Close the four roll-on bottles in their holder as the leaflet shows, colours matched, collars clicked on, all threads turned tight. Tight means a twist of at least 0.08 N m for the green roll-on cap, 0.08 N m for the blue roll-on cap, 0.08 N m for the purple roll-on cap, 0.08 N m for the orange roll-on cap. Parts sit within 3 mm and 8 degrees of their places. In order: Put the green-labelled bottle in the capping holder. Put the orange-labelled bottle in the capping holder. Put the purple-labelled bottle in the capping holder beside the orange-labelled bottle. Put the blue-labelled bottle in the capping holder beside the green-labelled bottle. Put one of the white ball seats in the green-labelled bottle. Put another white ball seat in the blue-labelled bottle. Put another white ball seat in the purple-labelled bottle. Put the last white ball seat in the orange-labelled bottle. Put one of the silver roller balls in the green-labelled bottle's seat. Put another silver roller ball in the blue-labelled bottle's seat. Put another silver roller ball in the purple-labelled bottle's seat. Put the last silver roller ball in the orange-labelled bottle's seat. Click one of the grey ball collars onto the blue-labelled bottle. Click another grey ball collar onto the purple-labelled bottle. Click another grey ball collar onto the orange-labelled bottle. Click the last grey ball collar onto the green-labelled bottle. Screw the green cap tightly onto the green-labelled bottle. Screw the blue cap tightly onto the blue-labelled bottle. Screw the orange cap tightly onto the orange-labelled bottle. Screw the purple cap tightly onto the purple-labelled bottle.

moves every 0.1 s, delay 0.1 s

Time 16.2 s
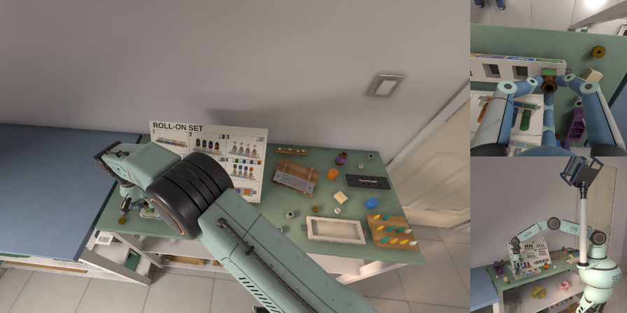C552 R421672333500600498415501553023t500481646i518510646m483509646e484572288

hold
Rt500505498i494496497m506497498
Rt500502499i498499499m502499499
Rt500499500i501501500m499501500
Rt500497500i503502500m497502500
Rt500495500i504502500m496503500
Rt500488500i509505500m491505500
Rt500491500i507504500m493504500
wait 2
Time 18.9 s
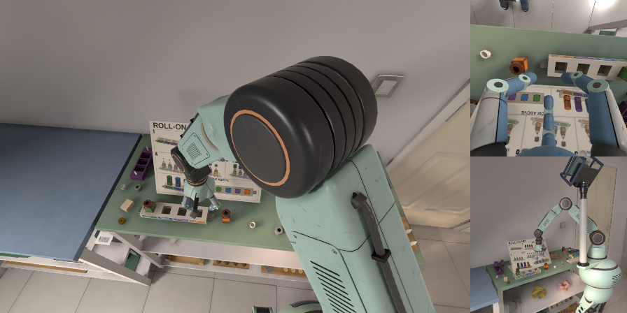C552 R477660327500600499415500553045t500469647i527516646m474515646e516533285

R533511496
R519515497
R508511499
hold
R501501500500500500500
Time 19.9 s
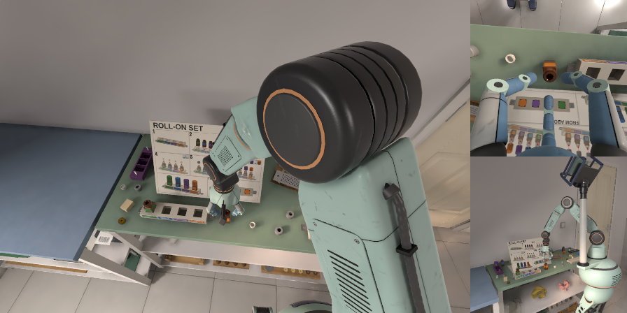C552 R493666326500600500415500553045t500469647i527516646m474515646e522531287

R498518499
R498520499
R499517499
R500509500
hold
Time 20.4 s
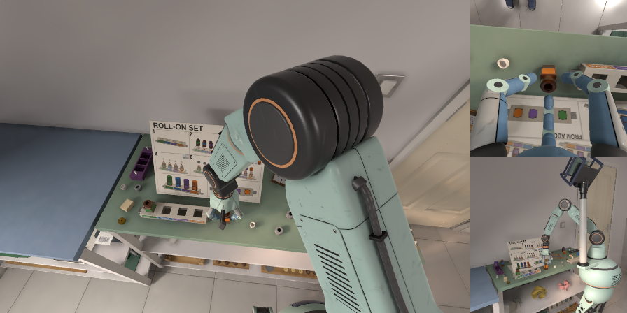C552 R492674325500600500415500553045t500469647i527516646m474515646e519536290

R500500500
Rt500505500i496498500m503498500
hold
Rt500505500i496498500
Rt500505500i496498500m503498500
Rt500505500i496497500m503498500
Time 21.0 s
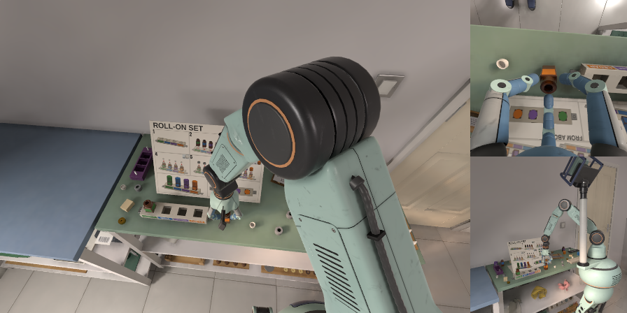C552 R492675325500600500415500553038t500474647i524514646m476513646e519537291

Rt500505500m503498500
Rt500505500i496497500m503498500
Rt500505500i496498500m503498500
Rt500505500i496498500m503498500
Rt500499500i501500500m503498501
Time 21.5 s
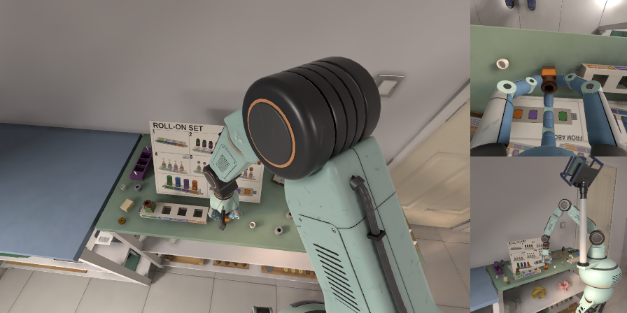C552 R492674325500600500415500553027t500480647i519511647m480511646e519537291

Rm504498501
Rt500504498i496497498m502499499
Rt500509497i491495496m506497496
Rt500507498i493497498m503499497
R500499500i493496497m505497497
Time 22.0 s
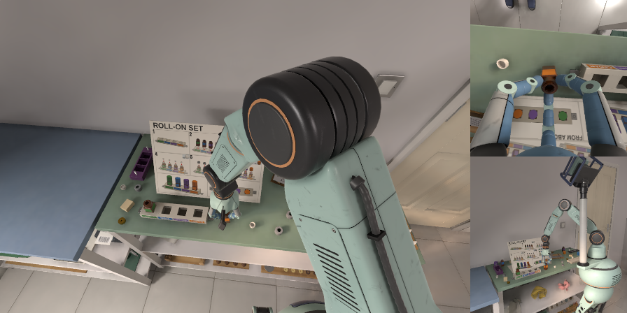C552 R492674325500600500415500553024t500482646i519511647m482510647e519536291

R500493500i493495497
R500487500
R500483500
R500483500t500505498i493496497
R500490500t500506498i492496497m506496498
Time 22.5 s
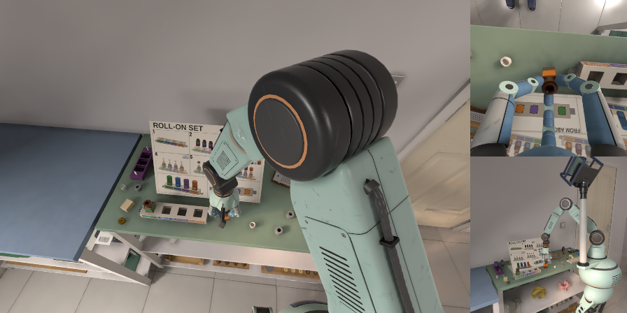C552 R492670325500600500415500553023t500482647i518511646m482510646e521533288

Ri491496496m508496497
R500499500t500506497
Ri491496496
Rt500506497
hold
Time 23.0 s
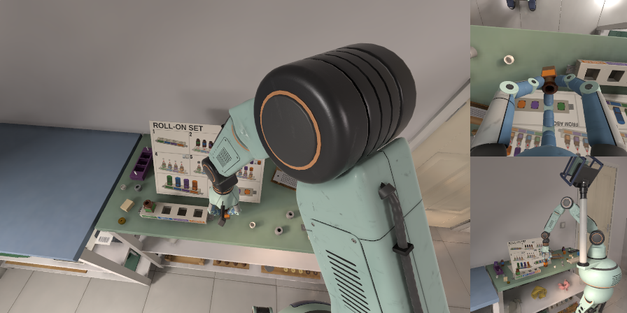C552 R492667325500600500415500553022t500483646i517510646m482510646e522532287

R494498501500501500500
R484494501500502500500
R473490502500505500500
R465487503500510500500
R461487503500512500500
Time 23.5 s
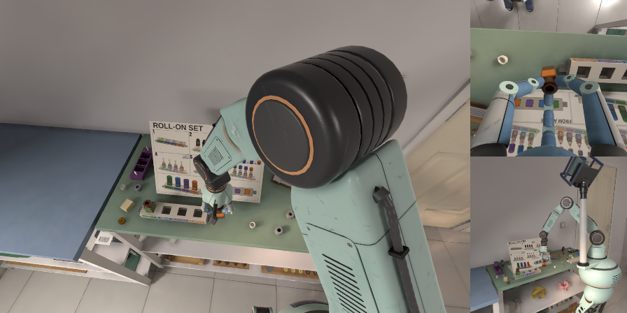C552 R485664326500600500417500556022t500483646i517511646m482510646e519532286

R458489503500512500500
R466497502500509500500
R479508501i490497497
R490511501500501501500
R496505501
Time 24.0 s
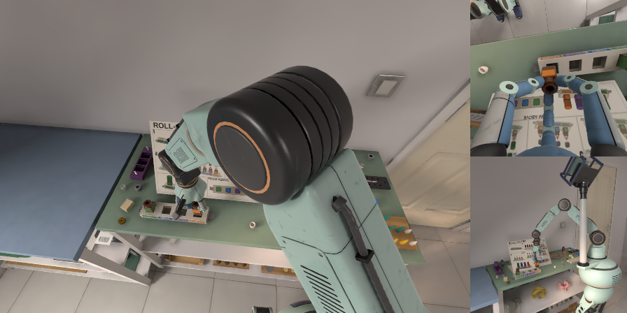C552 R467662327501600500428501570022t500483646i517511646m482510646e510537285

R499501500
hold
hold
R501503502500499502500t499505498i491495495m508497497
R501507503500498503500
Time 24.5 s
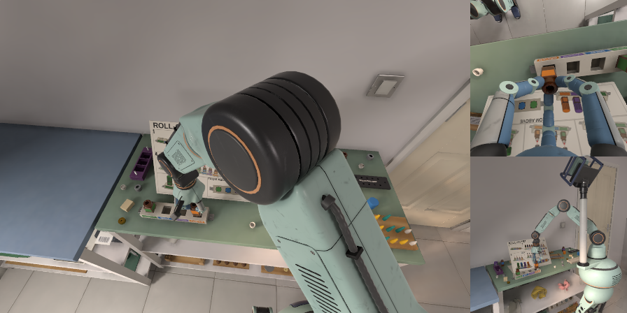C552 R466663327500600500428500570023t500483646i517512647m482510646e509538285

R501509503
R501509501500499501500
R500511500
R500512499
R500510500
